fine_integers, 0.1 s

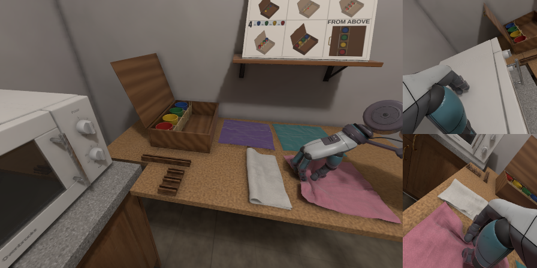R 558 -455 920, 3 -1 -100, 39 92 1, 12, tips 22 41 151, 30 72 153, 6 75 154. L 494 428 1213, 0 0 -100, -100 0 0, 119, tips 21 14 152, 30 -130 154, 6 -130 154. Base. Head -12 31. Camera 247 -18 1325, 84 -17 -52, -20 -98 0
55785,-45453,91969,6265,30421,9,1245,2191,4067,15147,2975,7247,15340,587,7456,15358,49447,42780,121319,-22214,22213,-5,11900,2137,1352,15194,2994,-12958,15361,578,-13010,15448,0,0,0,-2023,5492

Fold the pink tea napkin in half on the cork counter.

55811,-45458,91852,6261,30421,13,590,2191,4467,15047,2975,6847,15240,587,7156,15258,49483,42775,121299,-22215,22215,0,11900,2137,1352,15194,2994,-12958,15361,578,-13009,15449,18,-10,-1,-2014,5504
